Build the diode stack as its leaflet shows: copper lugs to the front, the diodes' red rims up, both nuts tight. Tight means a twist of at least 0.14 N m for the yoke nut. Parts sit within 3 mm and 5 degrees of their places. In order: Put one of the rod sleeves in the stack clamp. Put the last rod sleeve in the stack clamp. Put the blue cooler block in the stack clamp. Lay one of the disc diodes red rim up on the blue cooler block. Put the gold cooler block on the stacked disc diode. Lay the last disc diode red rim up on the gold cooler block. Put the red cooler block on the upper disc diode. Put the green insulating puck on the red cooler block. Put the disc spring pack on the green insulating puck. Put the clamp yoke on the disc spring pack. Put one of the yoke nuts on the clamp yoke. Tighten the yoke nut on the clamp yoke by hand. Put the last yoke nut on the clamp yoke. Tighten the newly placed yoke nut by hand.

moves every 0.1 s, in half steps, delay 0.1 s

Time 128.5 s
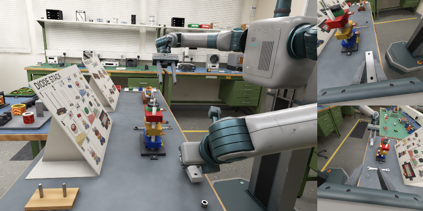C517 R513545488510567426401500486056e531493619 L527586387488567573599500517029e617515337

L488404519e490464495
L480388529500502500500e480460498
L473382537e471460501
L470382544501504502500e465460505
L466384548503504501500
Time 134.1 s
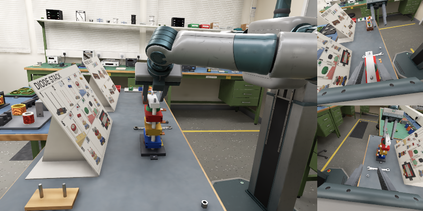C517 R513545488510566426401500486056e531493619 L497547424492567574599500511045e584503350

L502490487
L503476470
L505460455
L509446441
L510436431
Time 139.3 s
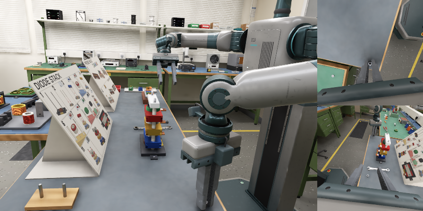C517 R513545488510566426401500486056e531493619 L530589349500600501587499549012e612501336

L494436518500478500500
L488422535500460500500
L483410550500444500500
L477404566500430500500
L473400575500424500500
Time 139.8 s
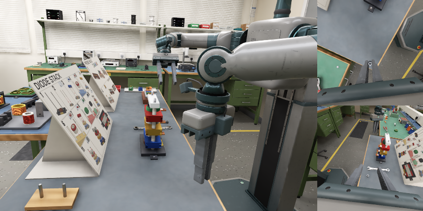C517 R513545488510566426401500486056e531493619 L527572357500600501567500574012e610494336

L468402582500422500500
L467406588500420500500
L465412593500420500500
L465418596500420500500e427458537
L463424602502420499500e427454542
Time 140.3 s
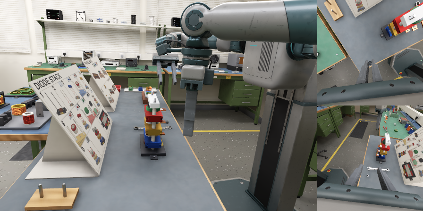C517 R513545488510566426401500486056e531493619 L519552376499600500512500599012e598486342

L462428603502420499500
L459434606500418500500
L459438609500420500500
L458446612500420500500
L457454615500420500500
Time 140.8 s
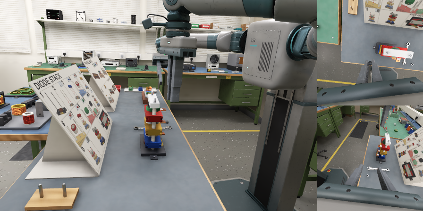C517 R513545488510566426401500486056e531493619 L509538400500600500451500587012e581477353

L456464617500420500500
L455472618501420502500
L457488615501422502500
L461502605501428502500
L468518587500440500500
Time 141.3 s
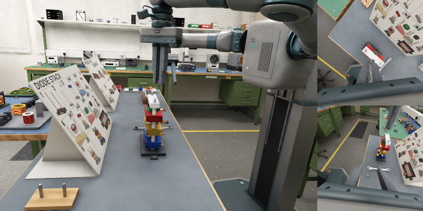C517 R513545488510566426401500486056e531493619 L499533426500600499410500544012e564471371

L477528566501456502500e458504551
L488534538501474502500
L498530515501488502500
L501520502
hold
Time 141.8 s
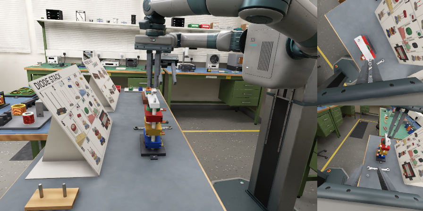C517 R513545488510566426401500486056e531493619 L496540435500600500403500524012e559473377

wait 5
L503500498
hold
hold
L503498498
hold
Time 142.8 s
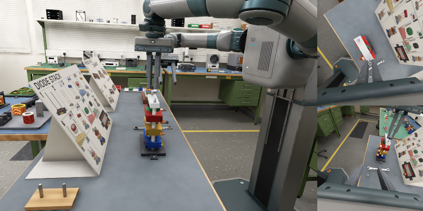C517 R513545488510566426401500486056e531493619 L496540434500600500403500524012e559473377

hold
L503500501500498500500
L503502501
L502506499
L502508499
L503510498
L503510498
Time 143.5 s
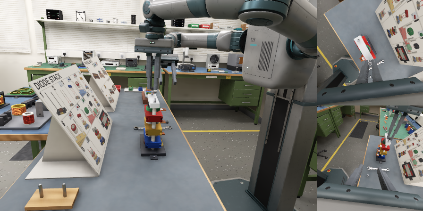C517 R513545488510566426401500486056e531493619 L496542434500600500403500523012e559474377

L502510499
L502508499
L503508501
L503506501
hold
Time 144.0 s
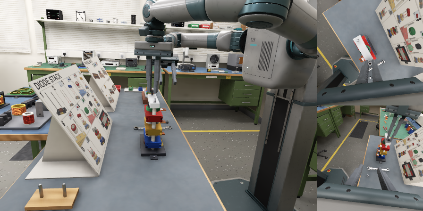C517 R513545488510566426401500486056e531493619 L496544434500600500403500523012e558475377

L503500498
hold
hold
L503500498500546500500
L503500498500592500500
L503500498499624498500
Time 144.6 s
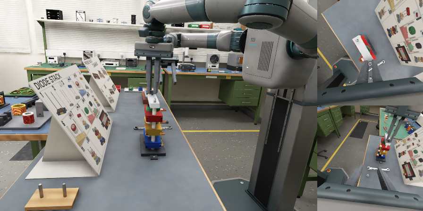C517 R513545488510566426401500486056e531493619 L496544434500600500407500538012e558476376

L503500498499632498500
L503500498499634498500
L503500498500634500500
L503500498500634500500
L503500498500634500500e494506506
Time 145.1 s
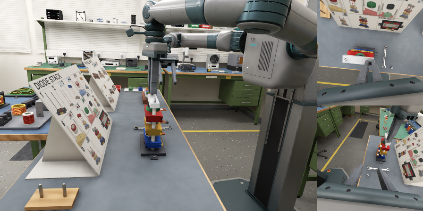C517 R513545488510566426401500486056e531493619 L496544434500600500484500599012e558479376

L503500498499634498500
L504500500499634498500
L504500500500634500500
L504500500500634500500
L504500500499634498500
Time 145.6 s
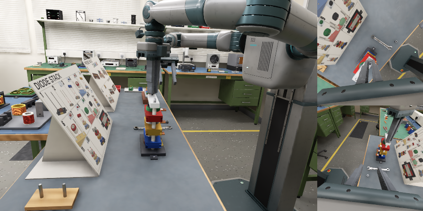C517 R513545488510566426401500486056e531493619 L496544434500600500577501564012e558481376

L504500500499634498500
L504500500499634498500
L504500500499634498500
L504500500499634498500
L504500500499634498500e498502504
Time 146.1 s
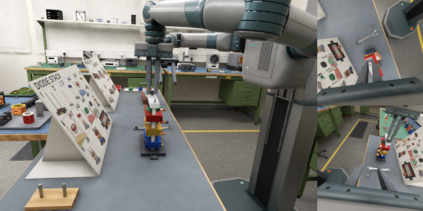C517 R513545488510566426401500486056e531493619 L495544434500600499594500466012e558483376

L504500500499634498500
L504500500499634498500
L504500500499634498500
L504500500499634498500
L504500500499630498500
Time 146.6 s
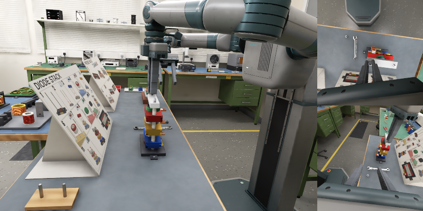C517 R513545488510566426401500486056e531493619 L495545434499600500519500402012e558484376

L504500500499592498500
L504500500499544498510
L504500500499474498500
L503500498500416500500
L502498499500380500500
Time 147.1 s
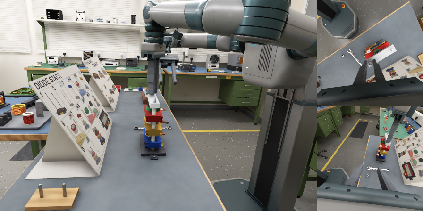C517 R513545488510566426401500486056e531493619 L496545434500600499481499402022e557485376

L502498499501368502500e498492504
L502498499500366500500
L503496501501366502500
L503496501501366502500
L502498499501366502500
